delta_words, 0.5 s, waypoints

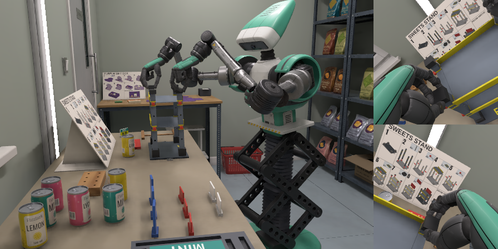R -166 128 1519, -1 98 -20, -99 -3 -11, 20, tips 19 29 124, 30 64 125, 10 64 124, -10 43 56, -22 42 51. L -25 127 1316, -5 100 -2, 99 5 16, 10, tips 18 -36 122, 28 -70 126, 4 -51 119, -10 -43 56, -22 -41 51. Base. Camera 1229, 0 20 98, 100 2 0

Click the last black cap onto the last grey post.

R right 1 up 7 near 2 tipaway 1 ccw 1 close 15t503546474i491476490m495477489r500500500l500500499 L left 1 up 7 away 1 tipright 1 close 10t504463478i493531489m501506497r500500500l501501501 B500500500
